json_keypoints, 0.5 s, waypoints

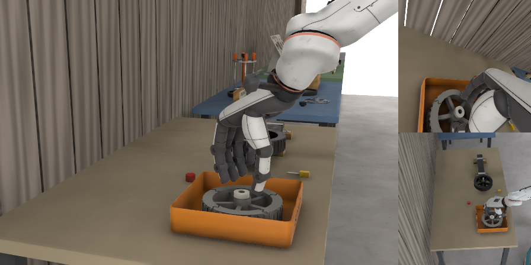R 666 59 86, 0 0 -100, 94 -35 0, 62, tips 21 25 176, 30 108 178, 6 108 178, -17 109 173, -39 112 155. Camera 269 808 382, 54 -81 -24, -83 -55 0
{"arm": {"points": [665.9, 59.1, 206.1, 627.9, 73.4, 86.0, 704.1, 44.5, 86.1], "thumb": [20.9, 25.1, 176.4], "index": [29.7, 107.6, 178.0], "middle": [5.6, 108.4, 177.7], "ring": [-17.4, 108.7, 172.6], "little": [-39.3, 111.6, 155.1]}}

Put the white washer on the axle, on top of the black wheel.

{"arm": {"points": [669.9, 57.0, 183.1, 638.8, 68.6, 63.1, 701.2, 45.0, 63.1], "thumb": [21.0, 32.7, 176.4], "index": [29.7, 98.7, 178.0], "middle": [5.7, 99.6, 177.7], "ring": [-17.4, 99.8, 172.6], "little": [-39.3, 102.6, 155.1]}}
